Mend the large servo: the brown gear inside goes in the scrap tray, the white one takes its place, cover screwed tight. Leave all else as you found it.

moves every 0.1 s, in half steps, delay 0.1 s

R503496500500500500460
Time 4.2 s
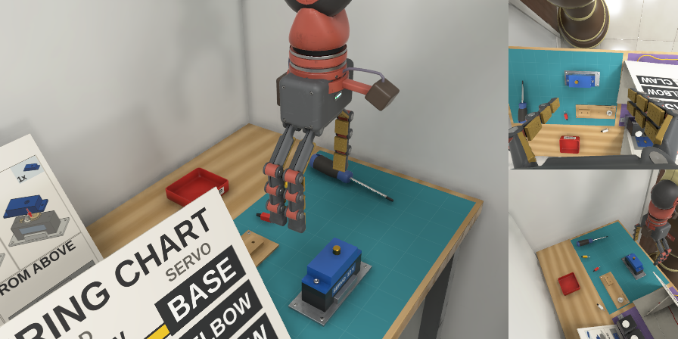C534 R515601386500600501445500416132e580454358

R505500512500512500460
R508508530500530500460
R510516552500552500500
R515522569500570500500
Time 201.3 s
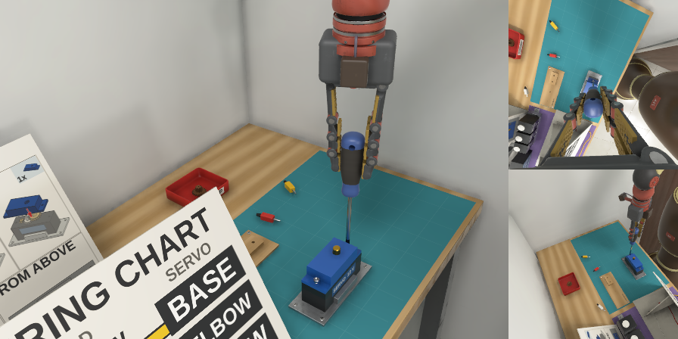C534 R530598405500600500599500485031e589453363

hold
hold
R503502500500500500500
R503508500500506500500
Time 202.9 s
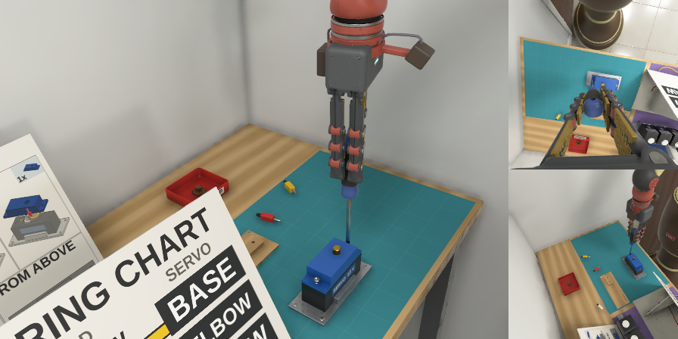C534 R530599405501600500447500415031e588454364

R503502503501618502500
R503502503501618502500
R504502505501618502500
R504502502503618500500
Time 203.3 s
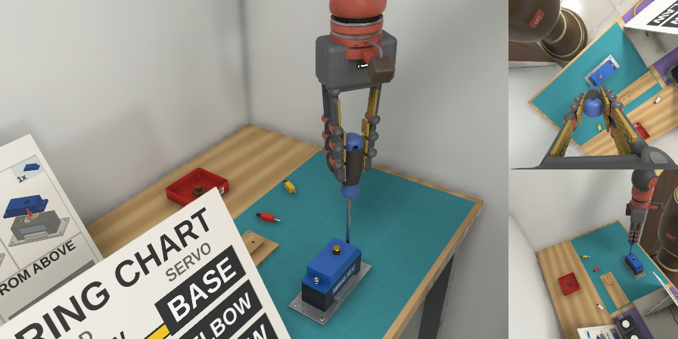C534 R530599405501600499401501486031e588454364

R504502499504620502500
R504502502503614500500
R503502500503588500500
R501496502500500500500
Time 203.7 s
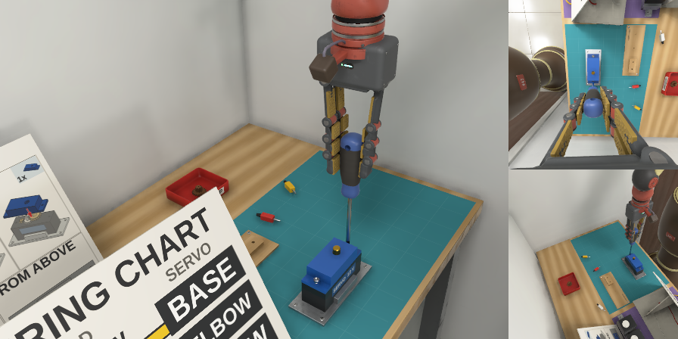C534 R530599405500600499424501565031e588454364

hold
hold
hold
hold
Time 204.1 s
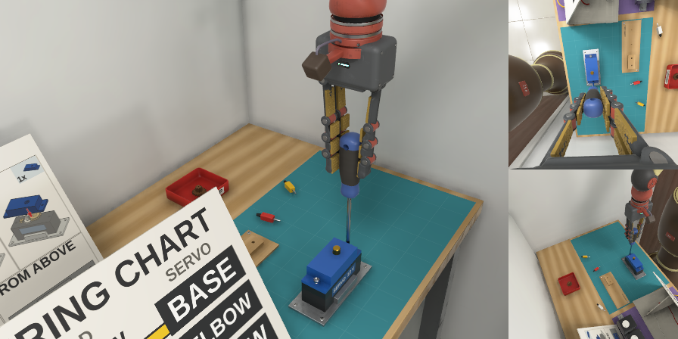C534 R530599405501600499424501565031e588454364

R503494500
R503478500
R501462502500494500500
R502464499500474500500
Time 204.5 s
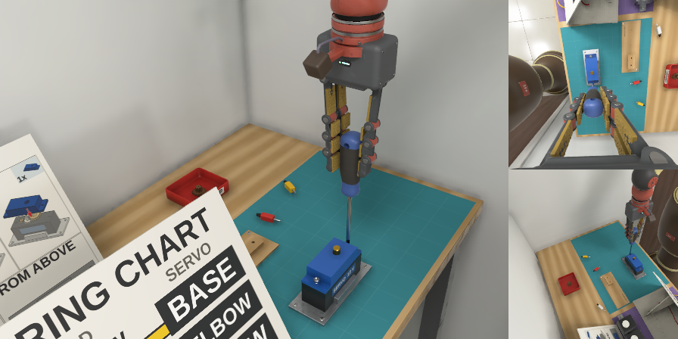C534 R530598405500600499424501565031e589453363

R503474497500452500500
R499476493500428500500
R498474489500410500500
R498482489498398501500
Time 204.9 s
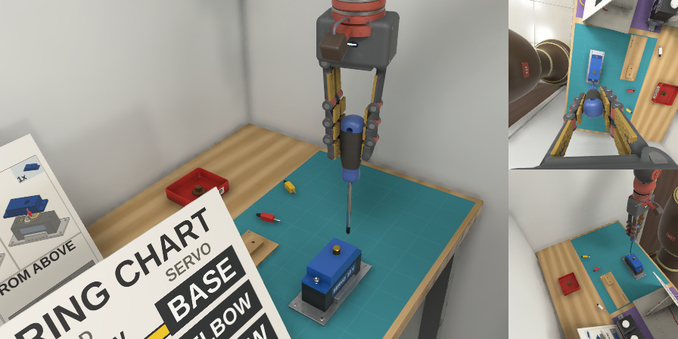C534 R529591405500600500406500535031e592451360

R497490487498392501500
R490496482500390500500
R486498478500388500500
R488498476498388501500
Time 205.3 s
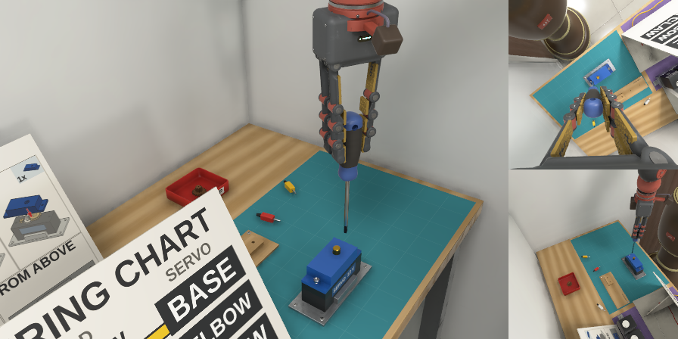C534 R528589401500600501409501458031e593450358

R488498476498388501500
R488498476498388501500
R486498478498390501500
R486498478498390501500
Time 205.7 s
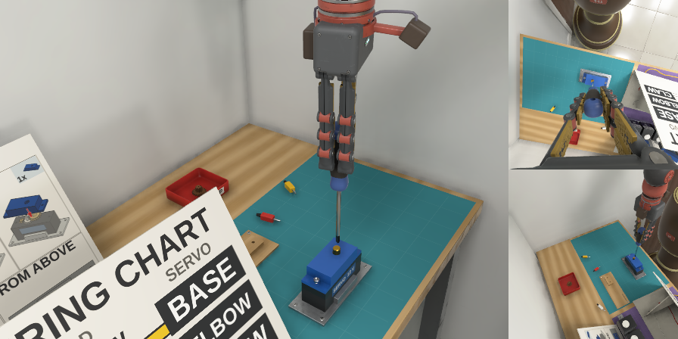C534 R524590396500600501471501404031e592450357

R489498478500388503500
R489498478500388503500
R487496479498388501500
R486496481500388500500
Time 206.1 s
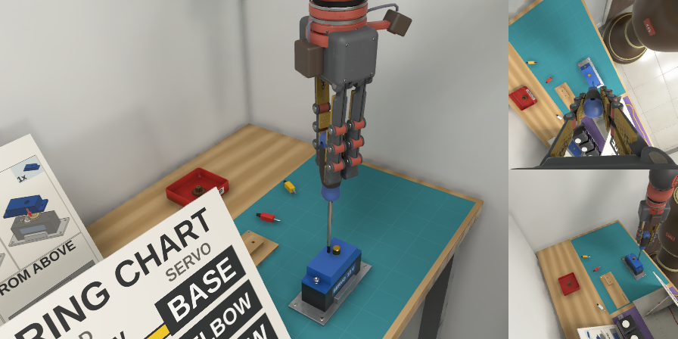C534 R521590391499600501552501415031e591450355

R487498482500388500500
R490502488498388501500
R491506489498390501500
R498514491500396503500
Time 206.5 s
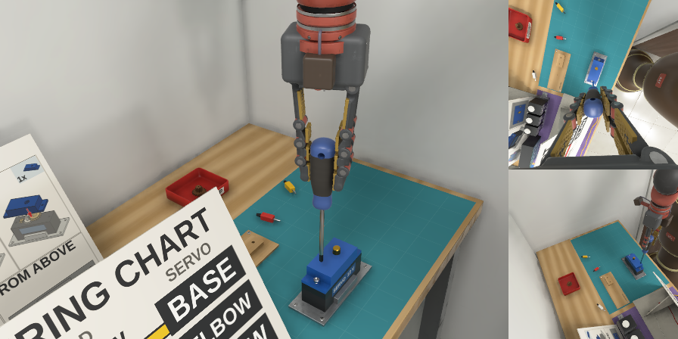C534 R517590387500600500598500482031e589451355

R502520499500404503500
R500518500500422500500
R500510503500444500500
R501504502500470500500
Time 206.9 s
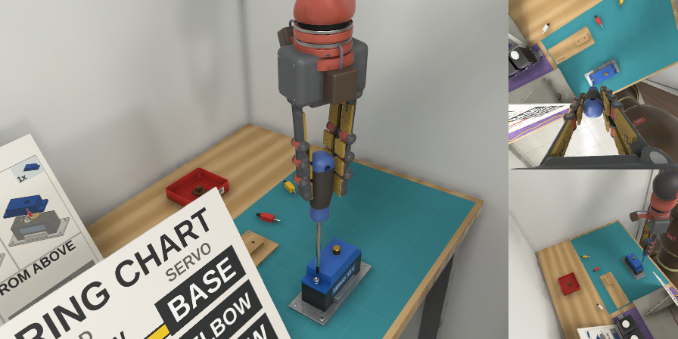C534 R516595386500600500587500550031e586453355

hold
hold
hold
hold
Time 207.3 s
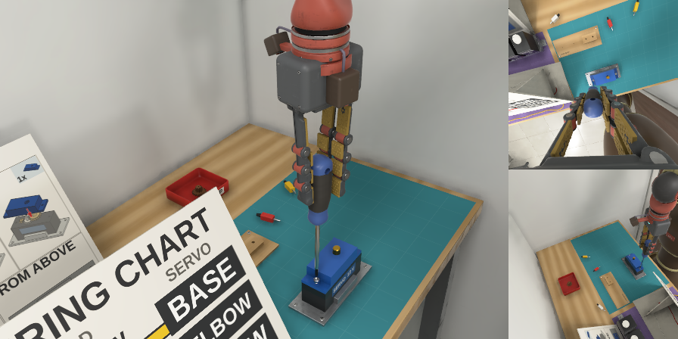C534 R516596386500600500579500561031e585453356

R503496500500498500500
hold
hold
hold
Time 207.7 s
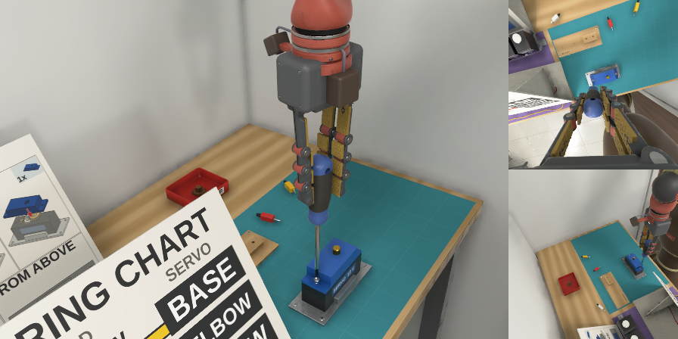C534 R516596386500600500579500562031e585453356

hold
R504502502
R503506503
R503508503
R503506500
R503506500
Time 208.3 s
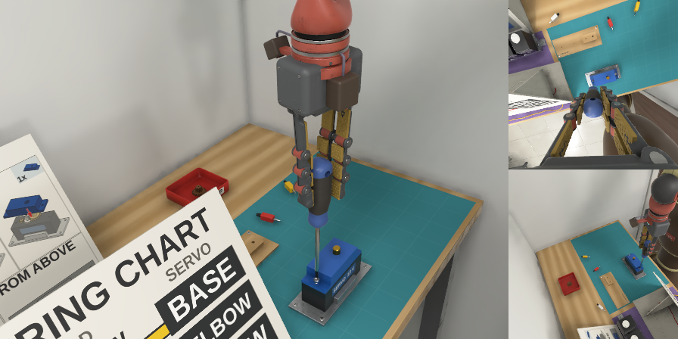C534 R516597387500600500579500562031e584454356

R503504500
hold
hold
R504502502500550500500
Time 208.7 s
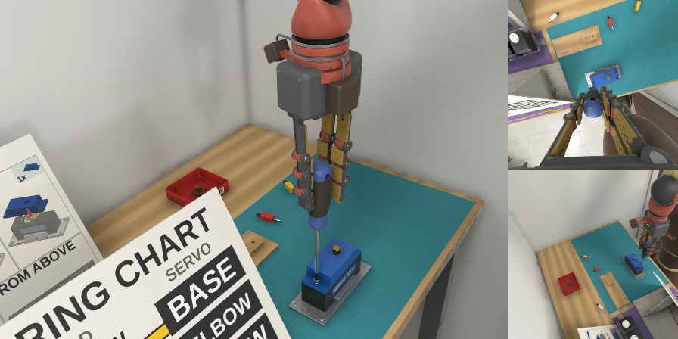C534 R516598387500600500579500562031e583454357

R506504500500598500500
R502504499502616499500
R503504497502618499500
R504504499500620500500
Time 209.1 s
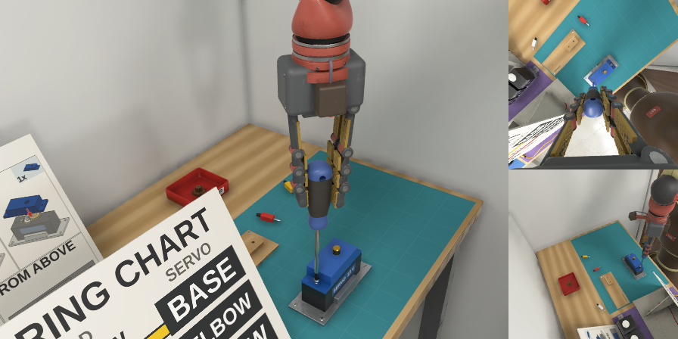C534 R516598387500600500600500509031e583454357

R504504499501620502500
R503504500500618500500
R502504499500618500500
R500504500500620500500
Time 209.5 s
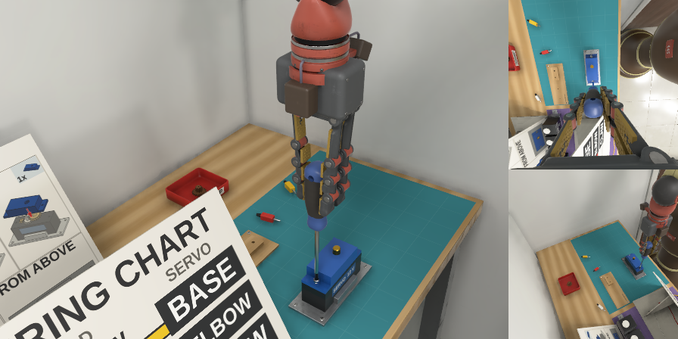C534 R516598386500600500570500429031e583454356

R502504499501620502500
R504502502500618503500
R505502503500618503500
R504502505498620501500
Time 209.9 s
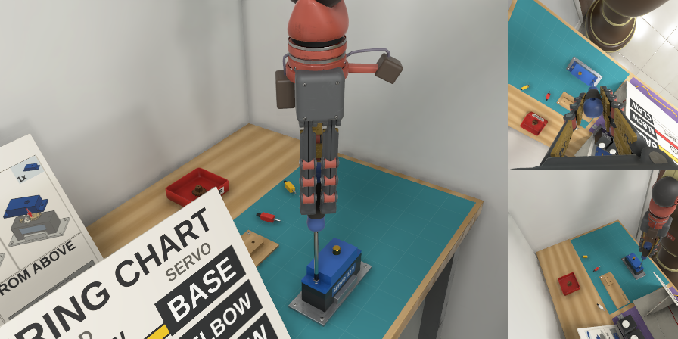C534 R516598386500600501489501401031e583454356

R501502502500618500500
R500502500502618499500
R506502500501618502500
R504502502501618502500
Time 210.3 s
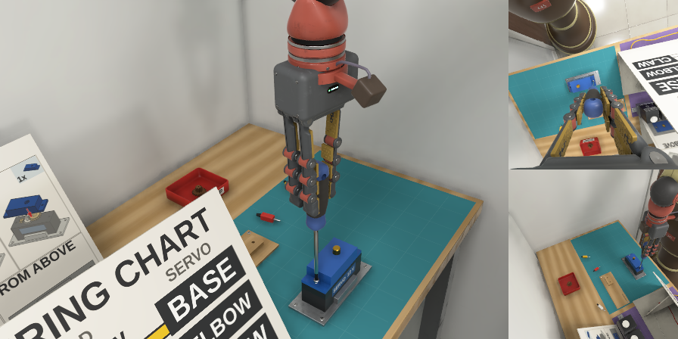C534 R515598387501600500416501445031e582455357

R504502502501620502500
R506502500501620502500
R506502500501618502500
R506502500501618502500
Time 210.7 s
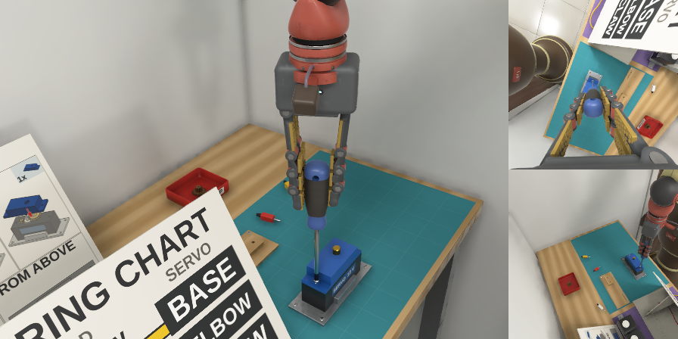C534 R516598387500600500405500530031e583454357

R504502502500618500500
R504502502500618500500
R503502500502610499500
R504502499503570500500
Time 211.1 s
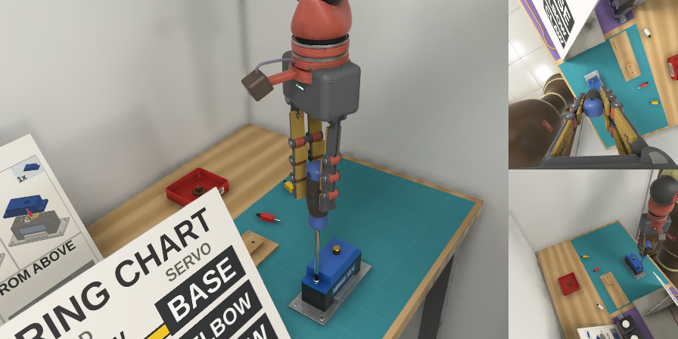C534 R516598387500600499463500593031e583454357

R506502500501526502500
hold
hold
R500496500502500499500
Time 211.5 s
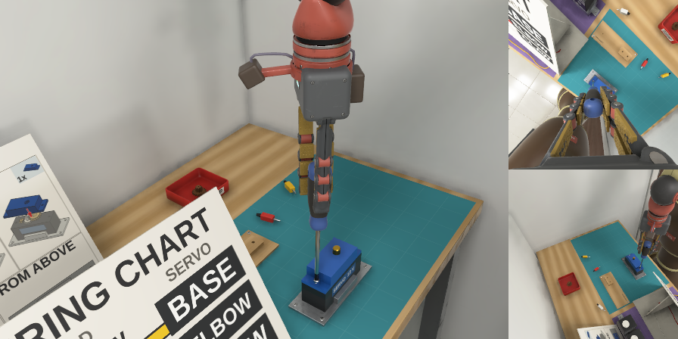C534 R516598387499600500493500600031e583454357

R500490500502492499500
R504490502501452502500
R505492503500408503500
R504494499501388502500
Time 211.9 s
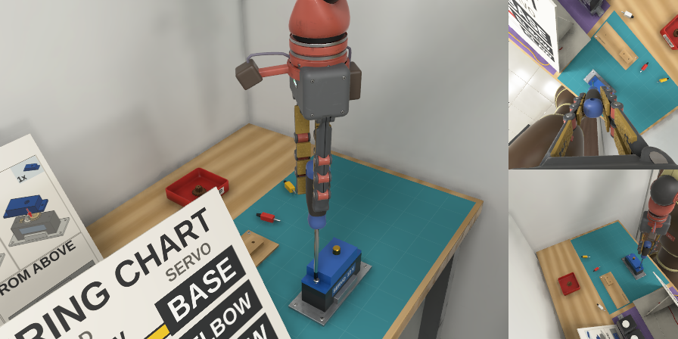C534 R516598387500600500478500598031e584454357

R500496500500386500500
R500496500500386500500
R500496500500384500500
R502496499500384500500
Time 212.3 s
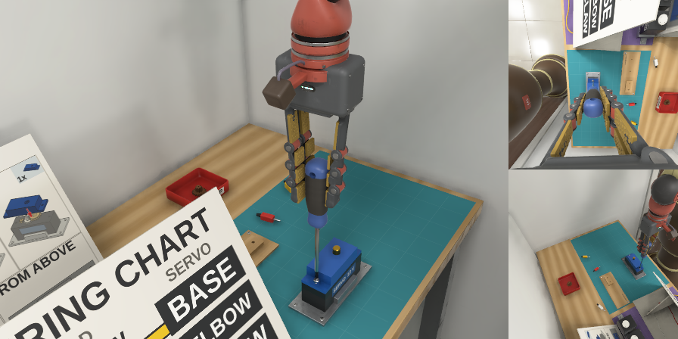C534 R516598387500600500412499548031e584454356

R503496497500384500500
R504496502498384501500
R504498502498384501500
R502498499500384500500
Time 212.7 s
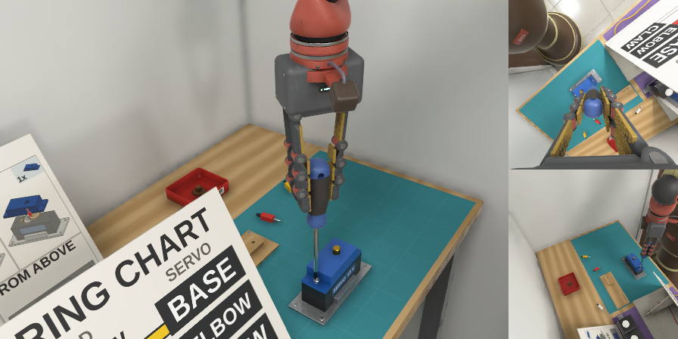C534 R516597387499600500407500463031e584454356

R500496500500384500500
R502496499500384500500
R503496500500384500500
R506496498501384502500
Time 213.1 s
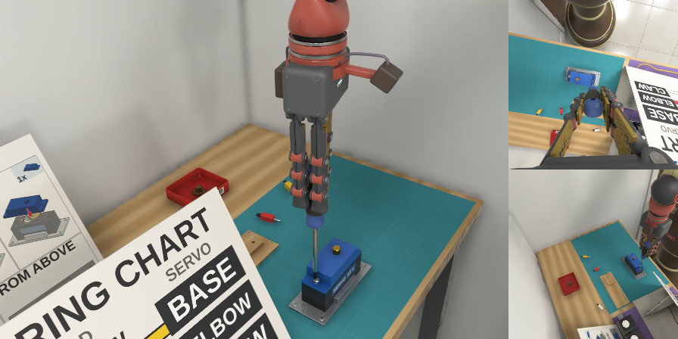C534 R515598386500600500468500405031e584454356

R504496502498386501500
R504498499500384500500
R503498500500384500500
R503496500500384500500
